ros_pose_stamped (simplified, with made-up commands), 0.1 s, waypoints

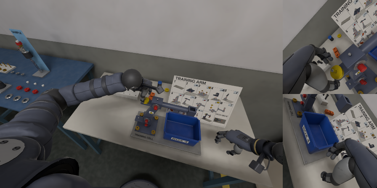R 431 -280 203, 0 0 -100, 71 71 0, 41, tips 15 18 124, 23 75 125, 6 75 126, -10 40 66, -21 39 60. L 516 139 312, -1 1 -100, -99 10 1, 53, tips 15 -12 125, 24 -81 126, 6 -81 125, -10 -41 63, -22 -40 58. Base. Head 19 48. Camera 124 26 790, 63 22 -75, 33 -94 0
right_pose: {position: {x: 0.4311, y: -0.2800, z: 0.2029}, orientation: {x: 0.382, y: 0.924, z: 0.000, w: 0.001}}
right_gripper: {position: 0.0413}
right_thumb: {thumb_x: 0.0152, thumb_y: 0.0183, thumb_z: 0.1245}
right_index: {index_x: 0.0234, index_y: 0.0745, index_z: 0.1253}
right_middle: {middle_x: 0.0059, middle_y: 0.0746, middle_z: 0.1257}
right_ring: {ring_x: -0.0098, ring_y: 0.0403, ring_z: 0.0662}
right_little: {little_x: -0.0215, little_y: 0.0390, little_z: 0.0596}
left_pose: {position: {x: 0.5159, y: 0.1393, z: 0.3117}, orientation: {x: 0.670, y: -0.743, z: -0.006, w: 0.001}}
left_gripper: {position: 0.0534}
left_thumb: {thumb_x: 0.0153, thumb_y: -0.0124, thumb_z: 0.1246}
left_index: {index_x: 0.0236, index_y: -0.0807, index_z: 0.1259}
left_middle: {middle_x: 0.0062, middle_y: -0.0808, middle_z: 0.1254}
left_ring: {ring_x: -0.0103, ring_y: -0.0406, ring_z: 0.0634}
left_little: {little_x: -0.0219, little_y: -0.0396, little_z: 0.0582}
base: {forward: 0.0000, left: 0.0000, turn_left: 0.000}
head: {pan: 0.337, tilt: 0.846}

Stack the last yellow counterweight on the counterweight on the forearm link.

right_pose: {position: {x: 0.4309, y: -0.2800, z: 0.2031}, orientation: {x: 0.382, y: 0.924, z: 0.002, w: 0.002}}
right_gripper: {position: 0.0420}
right_thumb: {thumb_x: 0.0159, thumb_y: 0.0182, thumb_z: 0.1244}
right_index: {index_x: 0.0244, index_y: 0.0742, index_z: 0.1252}
right_middle: {middle_x: 0.0062, middle_y: 0.0750, middle_z: 0.1258}
right_ring: {ring_x: -0.0099, ring_y: 0.0402, ring_z: 0.0668}
right_little: {little_x: -0.0208, little_y: 0.0390, little_z: 0.0587}
left_pose: {position: {x: 0.5151, y: 0.1387, z: 0.3240}, orientation: {x: 0.669, y: -0.743, z: -0.007, w: 0.002}}
left_gripper: {position: 0.0538}
left_thumb: {thumb_x: 0.0155, thumb_y: -0.0123, thumb_z: 0.1246}
left_index: {index_x: 0.0241, index_y: -0.0813, index_z: 0.1259}
left_ring: {ring_x: -0.0103, ring_y: -0.0406, ring_z: 0.0638}
left_little: {little_x: -0.0216, little_y: -0.0396, little_z: 0.0583}
base: {forward: 0.0001, left: 0.0000, turn_left: 0.000}
head: {pan: 0.321, tilt: 0.840}
